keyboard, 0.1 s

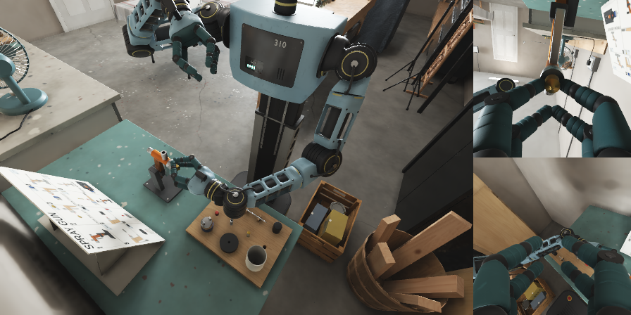R -68 258 497, 41 52 -75, -89 40 -20, 22, tips 19 -19 131, 19 19 131, -19 19 131, -19 -19 131. L -163 540 432, -82 0 57, -57 13 -81, 13, tips 19 15 131, 19 -15 131, -19 -6 128, -19 6 128. Base. Camera 1559, 3 75 66, 100 -4 0

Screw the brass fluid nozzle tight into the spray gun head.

R> x1 L> d2 f2 w3 k10 j7 x13
